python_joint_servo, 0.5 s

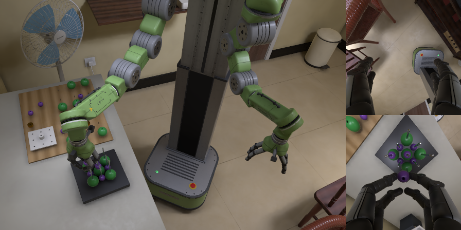R joints 4 37 29 35 134 128 37, 654 -235 999, -2 0 -100, -7 100 0, 20, tips 18 -18 146, 18 18 147, -18 9 143, -18 -9 143. L joints 40 -38 79 71 59 -146 108, 334 411 987, 0 0 -100, 0 -100 0, 126, tips 18 74 147, 18 -74 147, -18 -74 147, -18 74 147. Torso joints 808. Base. Camera 1145 232 1993, -65 -19 -74, -37 93 8
right.servo_j([0.064, 0.651, 0.512, 0.607, 2.338, 2.233, 0.641])
right.gripper.move(0.020)
right.move_thumb(0.018, -0.018, 0.146)
right.move_index(0.018, 0.018, 0.147)
right.move_middle(-0.018, 0.009, 0.143)
right.move_ring(-0.018, -0.009, 0.143)
left.servo_j([0.703, -0.670, 1.383, 1.241, 1.021, -2.548, 1.889])
left.gripper.move(0.126)
left.move_thumb(0.018, 0.074, 0.147)
left.move_index(0.018, -0.074, 0.147)
left.move_middle(-0.018, -0.074, 0.147)
left.move_ring(-0.018, 0.074, 0.147)
torso.move(0.808)
base.move(0.000, 0.000, 0.000)

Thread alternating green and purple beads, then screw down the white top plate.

right.servo_j([0.040, 0.715, 0.446, 0.588, 2.375, 2.181, 0.699])
right.gripper.move(0.005)
right.move_thumb(0.018, -0.011, 0.144)
right.move_index(0.018, 0.009, 0.144)
left.servo_j([0.704, -0.670, 1.383, 1.239, 1.022, -2.549, 1.889])
